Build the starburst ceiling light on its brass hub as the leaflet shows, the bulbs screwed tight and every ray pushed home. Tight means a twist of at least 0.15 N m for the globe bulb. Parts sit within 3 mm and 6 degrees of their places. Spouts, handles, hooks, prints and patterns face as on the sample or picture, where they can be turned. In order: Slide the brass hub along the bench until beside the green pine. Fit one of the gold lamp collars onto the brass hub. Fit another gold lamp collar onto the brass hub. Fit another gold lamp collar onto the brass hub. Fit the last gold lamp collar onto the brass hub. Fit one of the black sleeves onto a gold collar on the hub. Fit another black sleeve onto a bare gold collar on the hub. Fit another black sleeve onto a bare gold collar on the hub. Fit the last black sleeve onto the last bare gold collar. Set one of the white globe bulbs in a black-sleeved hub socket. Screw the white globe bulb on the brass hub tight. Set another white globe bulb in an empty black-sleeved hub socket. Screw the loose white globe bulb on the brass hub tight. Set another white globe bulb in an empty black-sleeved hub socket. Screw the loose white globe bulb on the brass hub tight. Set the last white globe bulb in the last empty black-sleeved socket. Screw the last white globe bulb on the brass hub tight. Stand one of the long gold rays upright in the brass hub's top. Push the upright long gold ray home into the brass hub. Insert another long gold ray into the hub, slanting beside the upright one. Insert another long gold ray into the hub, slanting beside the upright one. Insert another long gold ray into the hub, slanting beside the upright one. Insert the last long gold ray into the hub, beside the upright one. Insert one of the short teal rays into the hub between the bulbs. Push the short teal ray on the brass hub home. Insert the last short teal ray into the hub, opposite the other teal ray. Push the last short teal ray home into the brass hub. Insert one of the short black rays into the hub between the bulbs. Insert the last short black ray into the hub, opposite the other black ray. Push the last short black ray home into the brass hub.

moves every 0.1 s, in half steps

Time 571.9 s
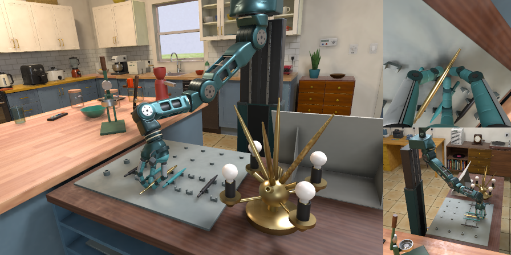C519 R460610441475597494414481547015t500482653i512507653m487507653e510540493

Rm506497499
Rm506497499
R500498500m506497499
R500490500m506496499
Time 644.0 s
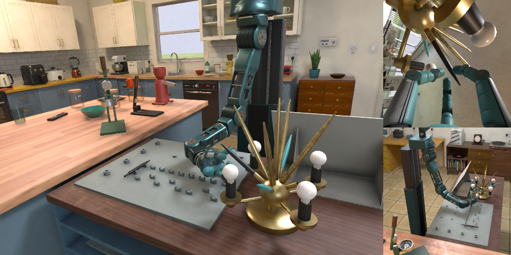C519 R523580424542453423482412544019t500484650i519511652m486508650e544574517

R414450541521496520500t500495502m496502502
R414462539527500525500t500497502m497502502
R419490541528500527500t500498501
R425516548524498530500
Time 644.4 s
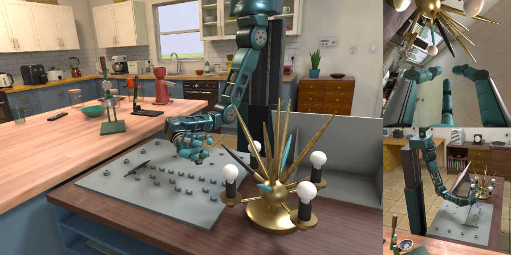C519 R505574432549475416497404527026t500479652i519511652m482510652e534570518

R432532550523496532500
R436538550525494532500
R438534550524492530500
R438524548526494529500
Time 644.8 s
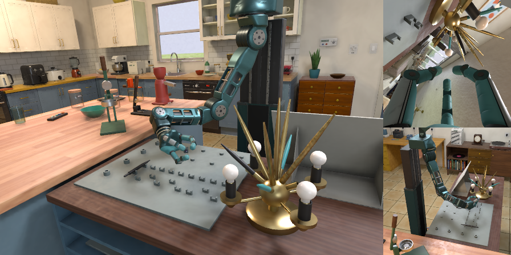C519 R492582443555502417519402510026t500479652i519511652m482510653e524565519

R437518546528496529500
R436514544528496529500
R436514544528496529500
R436514544528494529500
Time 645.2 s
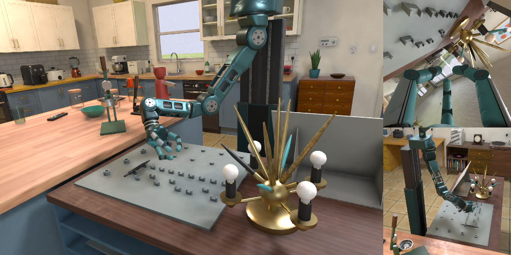C519 R478586453554530422539408492026t500479652i519511652m482510653e515559519

R436516544530494528500
R436516544530494528500
R435516545530494528500
R434516543531494525500
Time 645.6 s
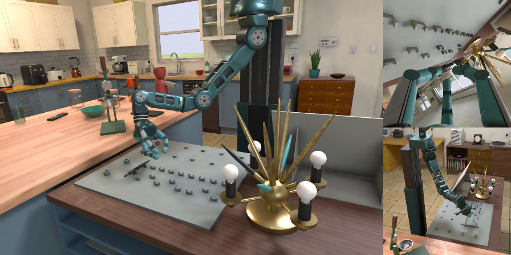C519 R466590462550553432555419477026t500479652i519511652m482510653e508553517

R434516543531494525500
R436516542531494525500
R440520541531494525500
R442526536529496524500
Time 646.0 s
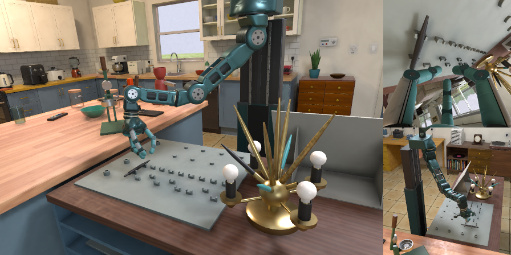C519 R450595472540578451571440462026t500479652i519511652m482510653e502545515

R454534528523496518500
R474540517514498512500
R490534508508498506500
R498518501
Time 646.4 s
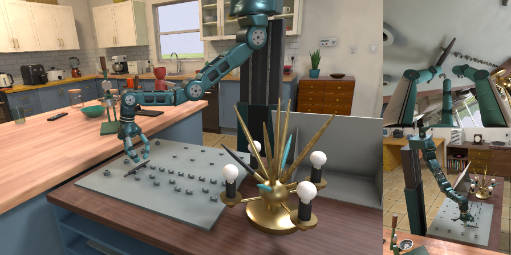C519 R443603477533586461576451458026t500479652i519511652m482510653e500542514

R497504499
hold
hold
R500506500
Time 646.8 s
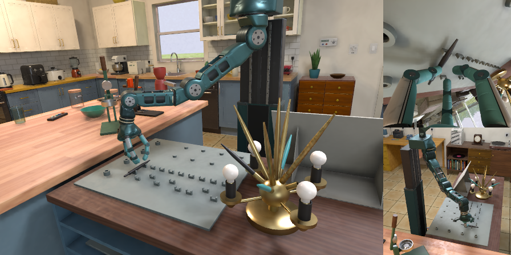C519 R443603477533586462577452458026t500479652i519511652m482510653e500541513

R500514500498502501500
R500522500
R500526500
R499522498
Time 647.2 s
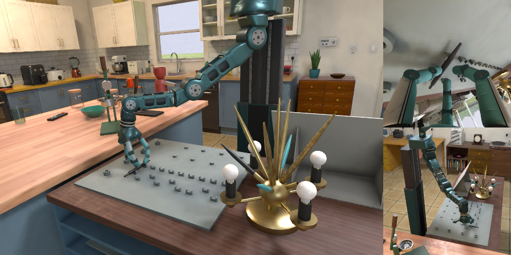C519 R443607477533586461576452457026t500479652i519511652m482510653e500541514

R499516498
R500510500
hold
hold
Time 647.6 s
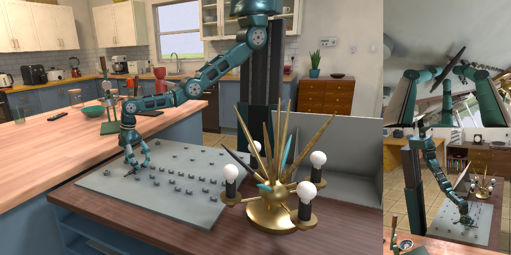C519 R443610477532586461576452457026t500479652i519511652m482510653e499540513

Rt500499501
Rt500502501i499499501m503499500
Rt500504501i497498501m504497500
Rt500505500i496498500m505497500
Rt500506500i495497500m505497500
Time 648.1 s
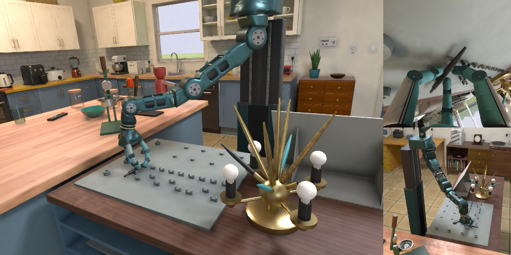C519 R443610477532586461576452457020t500482653i516510653m485509653e499540513

R501500497t500502499i498499499m502499499
Rt500514492i483490490m517490489
R503500497t500526484i470482477m530482476
Rt500535476i464479467m536479467
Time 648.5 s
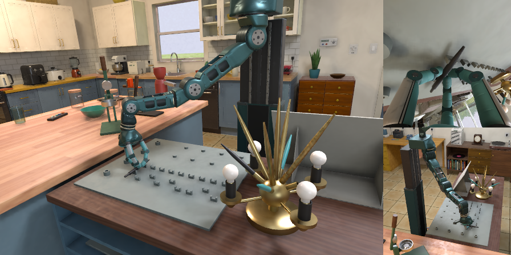C519 R443610477532586461576452457009t500482653i509505649m492505649e499541513

R504500499t500537475i471483475m529483474
R502500499t500536475i476485479m526484476
Ri477485480m526484477
Ri477485480m525483477
R502498499i477484480m525483477
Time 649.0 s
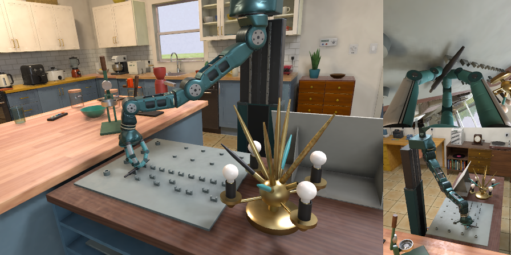C519 R443610476532586461576452457005t500481653i506504647m494503648e500541513

R502488499i478484480m524482477
R500478500t500537475i478483481m524482478
R500470500i478483481m524481478
R500468500t500537474i479483481m523481477
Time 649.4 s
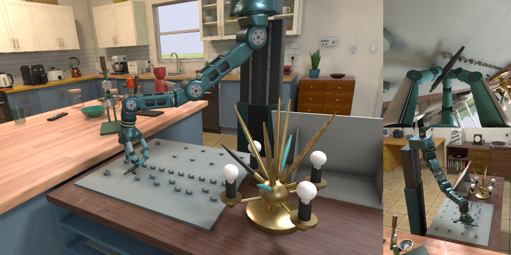C519 R443606476532586461577452457005t500481653i506504648m494503648e500542513

R500478500i479482481m523480478
R500492500i479482481m523480478
Ri480482481m522480477
Rt500537473i480482482m522480478
R500498500t500538473i481482482m522480478
